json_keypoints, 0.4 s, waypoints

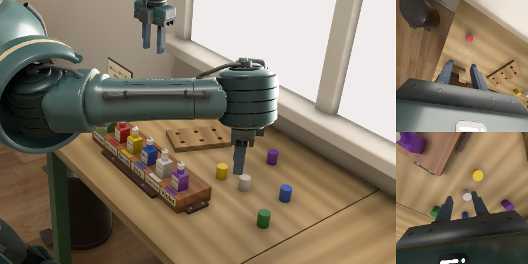R 473 -245 76, 0 0 -100, 67 74 0, 44. L 566 229 167, 0 0 -100, 23 -97 0, 40. Base. Camera -242 -943 699, 57 66 -49, 79 -61 7
{"right": {"points": [473.1, -245.1, 196.2, 451.4, -268.8, 76.2, 494.5, -221.5, 76.1]}, "left": {"points": [566.1, 228.3, 286.7, 573.4, 199.4, 166.7, 559.5, 258.0, 166.8]}, "base": [0.0, 0.0, 0.000]}

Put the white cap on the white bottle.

{"right": {"points": [494.8, -251.6, 174.4, 477.3, -278.4, 54.4, 512.7, -225.1, 54.4]}, "left": {"points": [566.0, 228.5, 286.3, 573.3, 199.5, 166.2, 559.3, 258.1, 166.4]}, "base": [-0.2, 0.1, 0.000]}
